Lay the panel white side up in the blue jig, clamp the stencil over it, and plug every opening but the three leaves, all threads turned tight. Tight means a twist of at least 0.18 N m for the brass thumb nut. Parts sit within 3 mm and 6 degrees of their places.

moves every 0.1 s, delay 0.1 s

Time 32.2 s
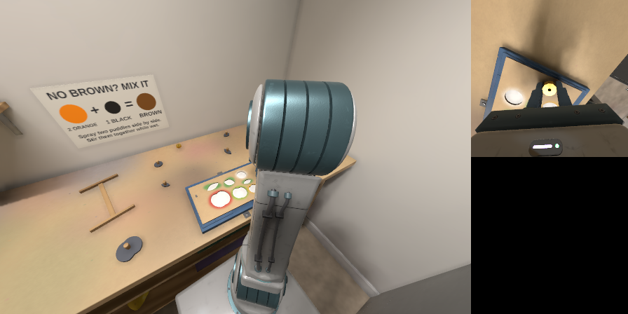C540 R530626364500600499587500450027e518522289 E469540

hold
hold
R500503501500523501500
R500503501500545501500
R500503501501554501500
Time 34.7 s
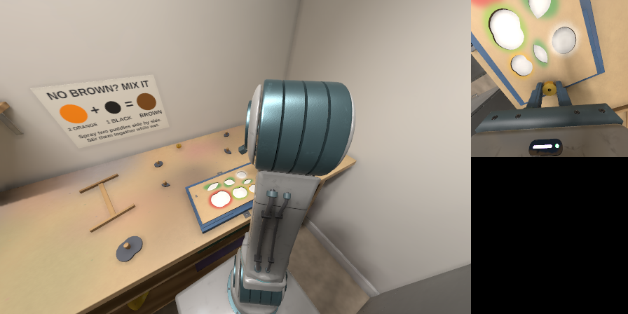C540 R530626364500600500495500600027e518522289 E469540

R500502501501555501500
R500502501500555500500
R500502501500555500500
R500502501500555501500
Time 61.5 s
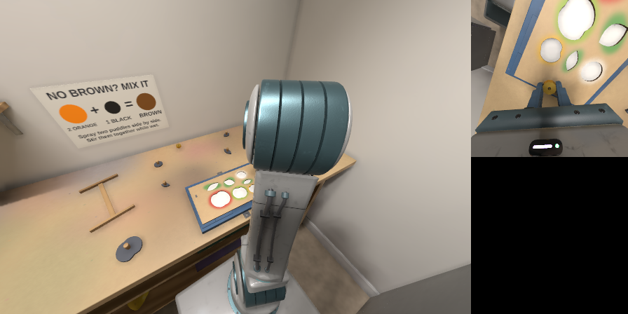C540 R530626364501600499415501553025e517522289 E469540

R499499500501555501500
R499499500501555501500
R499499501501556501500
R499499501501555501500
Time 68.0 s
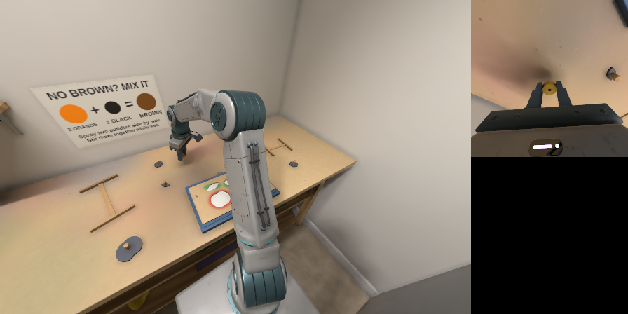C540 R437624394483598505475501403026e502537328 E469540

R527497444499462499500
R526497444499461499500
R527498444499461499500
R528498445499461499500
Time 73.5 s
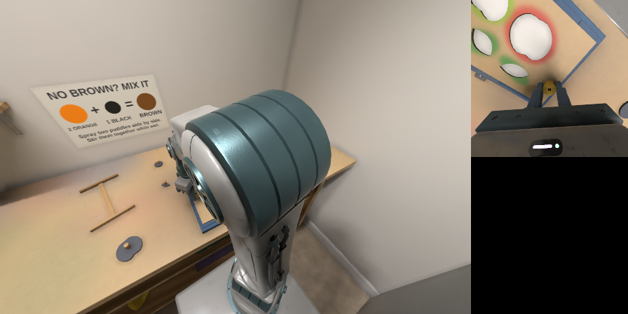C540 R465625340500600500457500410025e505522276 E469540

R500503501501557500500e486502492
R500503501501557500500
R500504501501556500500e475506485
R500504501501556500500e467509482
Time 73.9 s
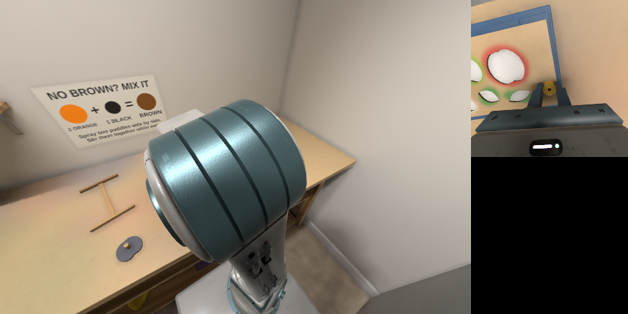C540 R464625340500600500404500470025e500523272 E469540

R500504501501557500500e461512479
R500504501501557500500e457516479
R501504501501556500500e455520480
R501505501501556500500
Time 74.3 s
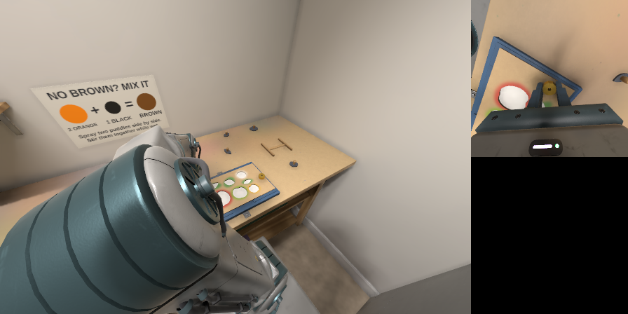C540 R464625340500600500414500550025e485528264 E469540

R501505501501557499500
R501505501501557499500
R501505501501556499500
R501505501501556499500e457534493
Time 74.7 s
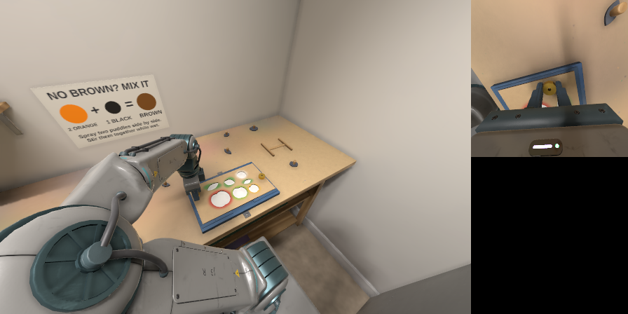C540 R464625340500600500478500598025e467538257 E469540

R501505501501557499500e458536495
R502506501501557499500e461537498
R502506501501556499500e464538501
R502506501501556499500e466539503
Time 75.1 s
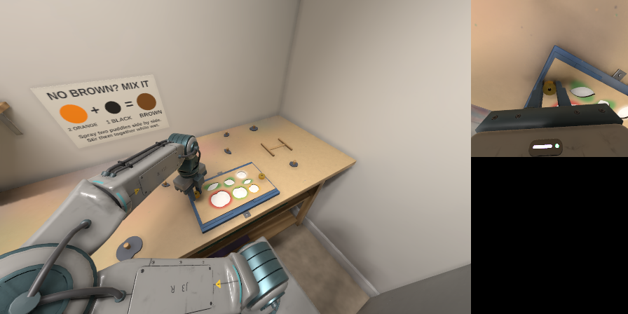C540 R464624340500600500557500582025e451551255 E469540

R502506501501557499500e468539505
R502506501501557499500e471539507
R502506501501553499511e475536507
R502505501501533499500e485524505
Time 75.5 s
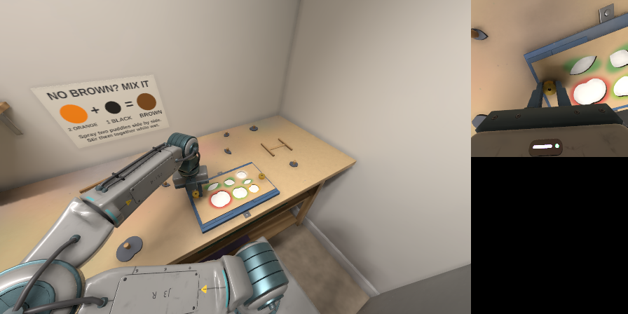C540 R464624340499600500599501515025e438567256 E469540

R501503501500513499500
hold
hold
R500499500
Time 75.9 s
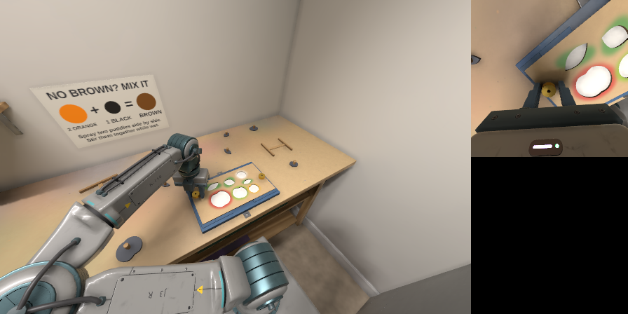C540 R465625340500600500600500494036e434572258 E469540

hold
hold
hold
R500500500500478500500
R500500500500456500500
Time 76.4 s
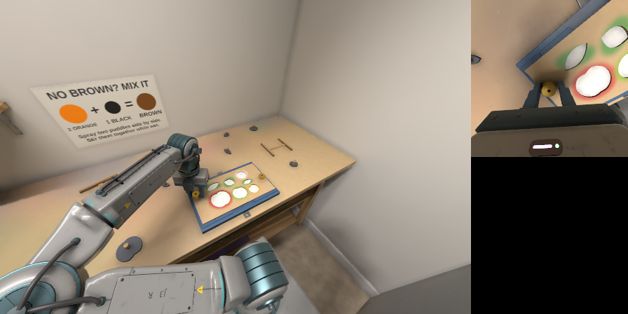C540 R465625340500600500600500494036e434572258 E469540

R501500500500447500500e523468492
R500500500500447500500
R499500500500447500500
R500499500499447500500e530467498
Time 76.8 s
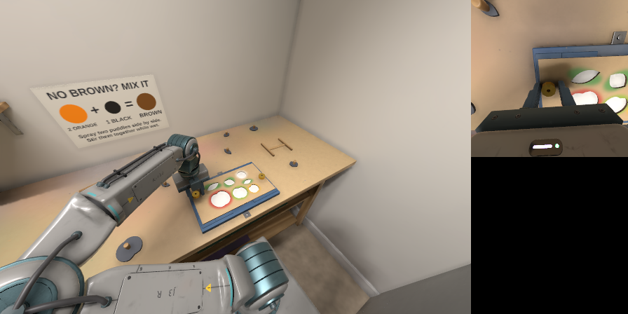C540 R465625340500600500579499561036e444559255 E469540

R500499500499447500500
R500499500500447500500
R500499500500447500500e534470504
R500500500499447500500
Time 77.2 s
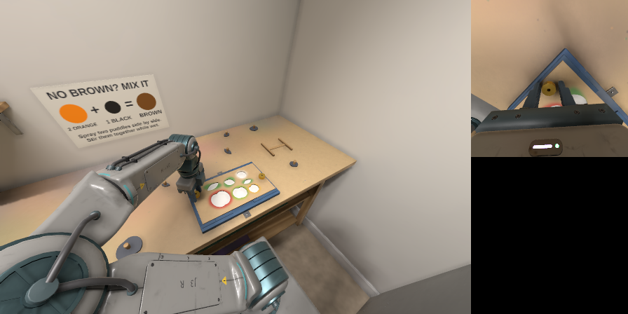C540 R465625340500600500522500598036e458545255 E469540

R500500500499447500500
R500499500500447500500
R500499500500448500500e539479512
R500500500500448500500
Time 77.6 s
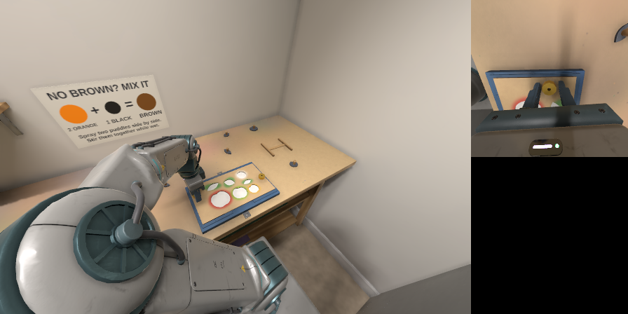C540 R465625340500600500446500584036e474533259 E469540

R500499500500447500500
R500499499499447500500
R500499500499448499500e534488520
R500500501500448499500
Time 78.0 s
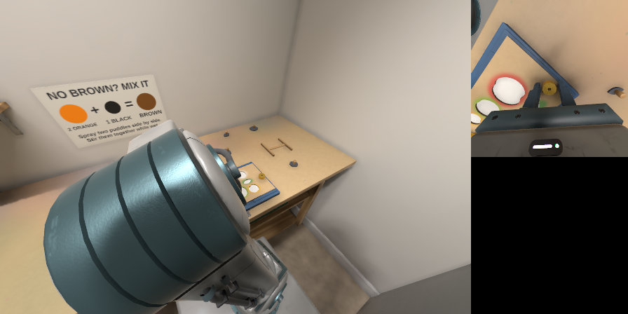C540 R464625340500600500401500511036e492525267 E469540

R500500500500447500500
R501500500500447500500e518497510
R500499499500448500500
R499499499500448499500
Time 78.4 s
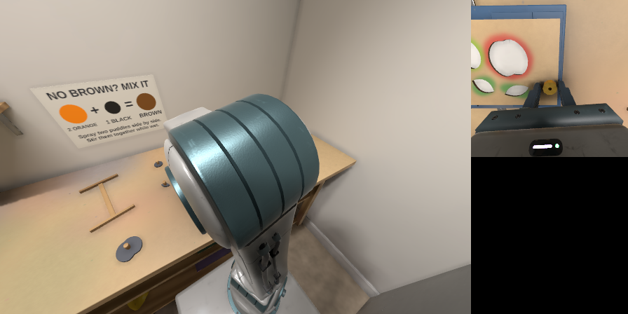C540 R464625340500600500422500437036e503522274 E469540

R501500500500447499500
R500500500499447499500e504499503
R500500500499447499500
R500500501500447500500
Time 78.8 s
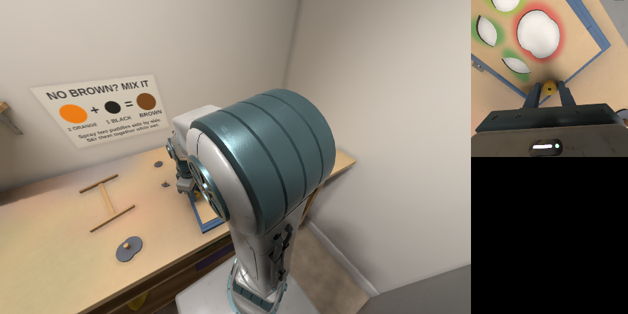C540 R464625340500600500490500401036e506522276 E469540

R500499500500447500500
R500499499500447499500
R500500500500447499500
R500500500500447500500
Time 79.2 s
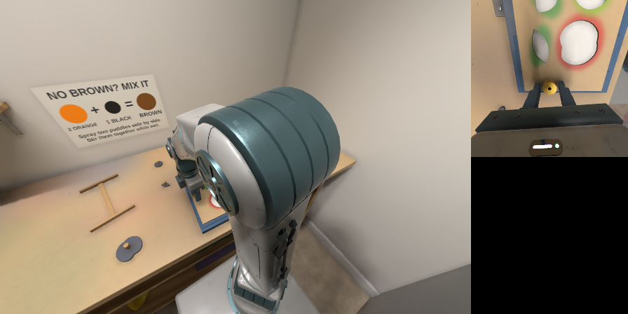C540 R465625340500600500564500423036e508522277 E469540

R500500500500447500500
R500500500500447499500
R500500500500447499500
R500500500499451500500
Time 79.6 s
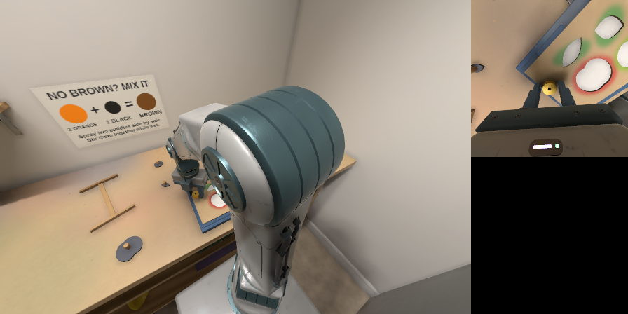C540 R465625340500600501600500491036e509522278 E469540

R500500500499469500500
R500500501500489500500
hold
R500500500500500500464
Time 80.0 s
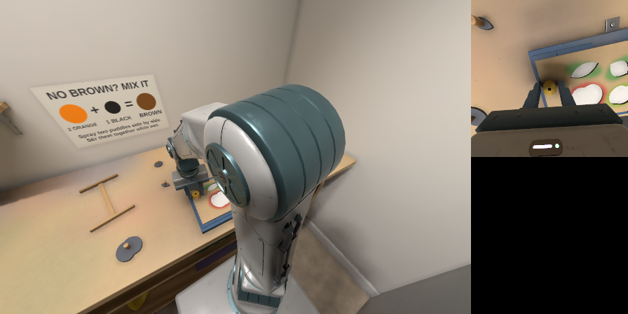C540 R464625340500600500593500537036e509522279 E469540

hold
hold
hold
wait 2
R500500500500522500500e496500496
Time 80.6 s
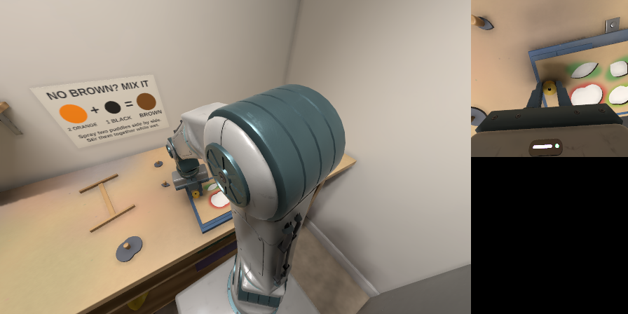C540 R464625340500600500593500537027e509522279 E469540

R500500500500544500500
R500500500500553500500
R500500500501553501500
R500500500501553501500
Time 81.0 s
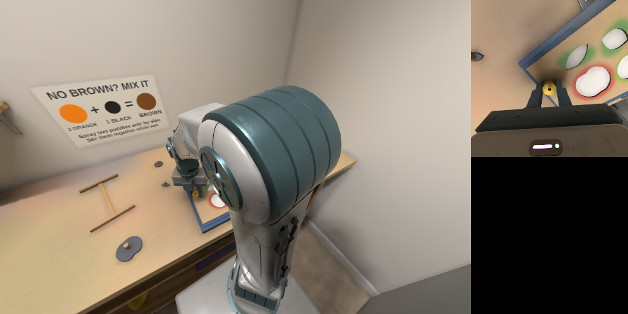C540 R465625340500600500599500487027e508522278 E469540

R500500500500553501500
R500500500500553501500
R499500500501553501500
R499500500501553501500
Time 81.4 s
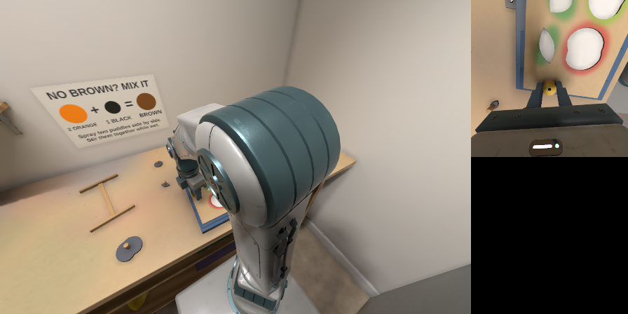C540 R465625340501600500561500420027e508522277 E469540

R499500500501553501500e495500496
R499500501501553501500
R499500501501553501500
R499500501501553501500e492501493
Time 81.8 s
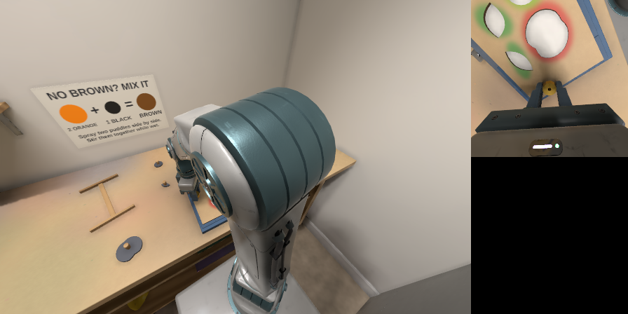C540 R465625340501600500486500401027e507522277 E469540

R499500501501553501500
R499500501501554500500
R499500501501554500500e485503489
R500500501501553500500
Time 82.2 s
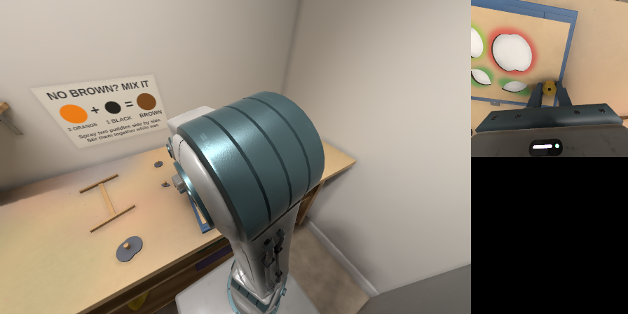C540 R465625340500600499420500440027e503522275 E469540

R500501502501553500500
R500501502501553500500e467509480
R500501502502553500500
R500501502502553499500
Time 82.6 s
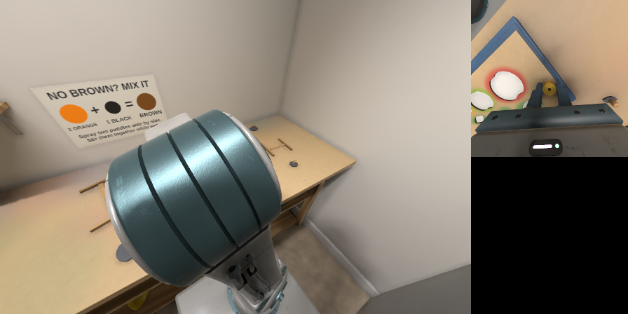C540 R464625340500600499401500515027e493525268 E469540

R501502502501553499500
R501502501501553500500
R501502501501554500500e455526484
R501502501501554499500
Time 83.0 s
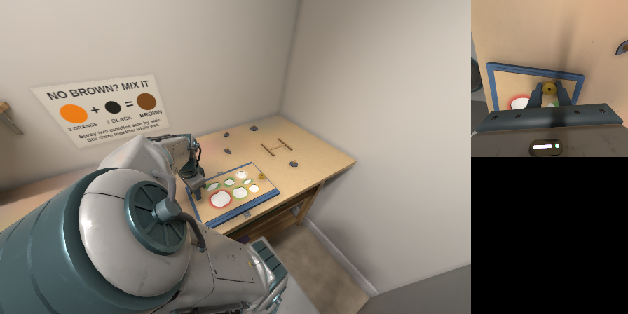C540 R464625340500600500441500581027e476532260 E469540

R502502501501553499500
R502502501501553500500
R502503501501553500500
R502503501501553499500e461536497
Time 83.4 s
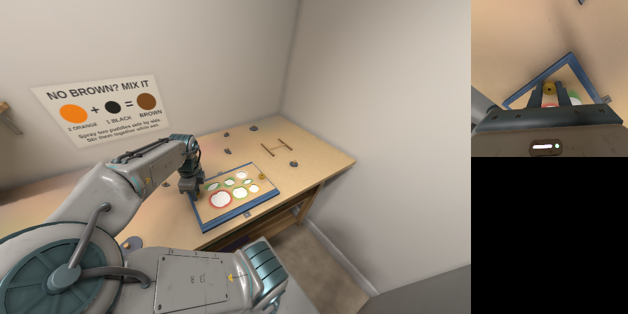C540 R464625340500600500516500599027e459544255 E469540

R502503501501553499500
R502503501501553499500
R502503501501554499500
R502503501501554499500e471538506
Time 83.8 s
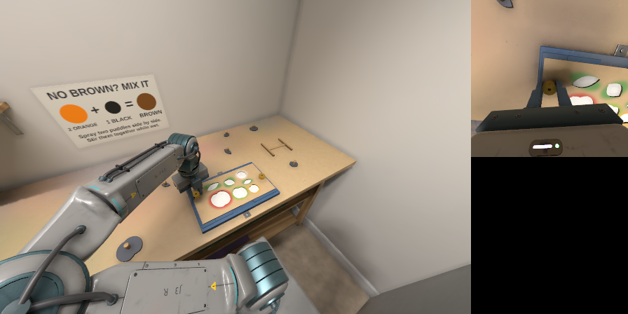C540 R464625340499600500581501558027e445558255 E469540

R502503501501550499510
R502503501501531499500
R501503500500511499500
hold
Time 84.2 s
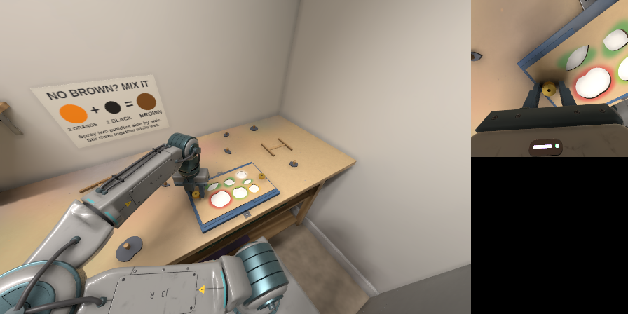C540 R465625340500600500600500496037e436570257 E469540

hold
hold
R500499500500478500500
R500499500500456500500e518474493
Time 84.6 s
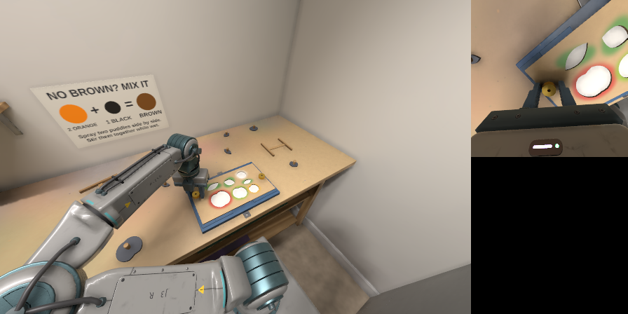C540 R464625340500600500600500495037e435570257 E469540

R501499500500447501500
R500500500500447500500
R500500500500447500500e528469497
R500500500500447500500
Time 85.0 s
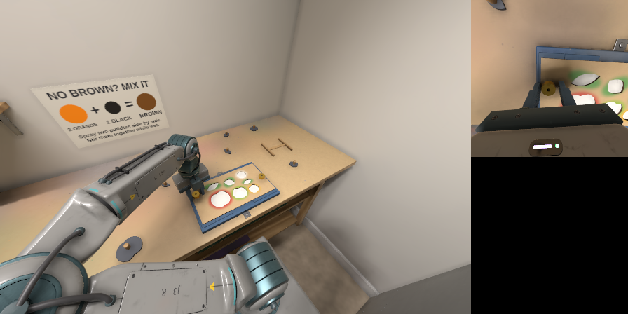C540 R464625340500600500573500569037e445557255 E469540

R500499500499447500500
R500499500499447500500
R499499500500447500500e535471505
R500499500500447500500
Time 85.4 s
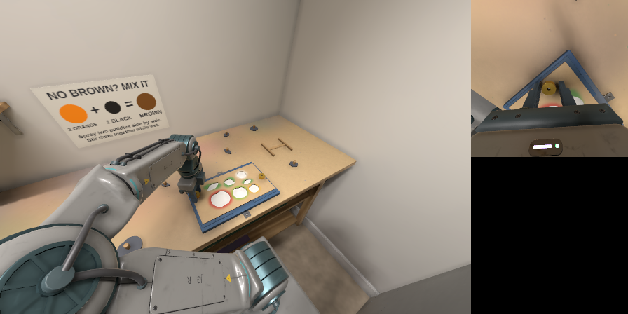C540 R465625340500600500502500600037e459543255 E469540

R500499500500448500500
R500500500500448500500
R500500500500447500500e539479515
R500499500499447500500
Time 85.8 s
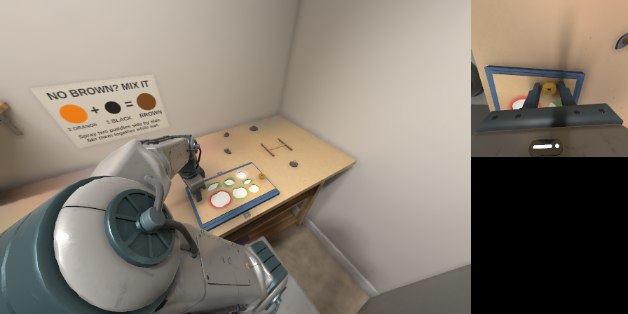C540 R464625340500600501431499572037e476532260 E469540

R500499500499448499500
R500499500500448500500
R500499500500447500500e534490518
R500500500500447500500
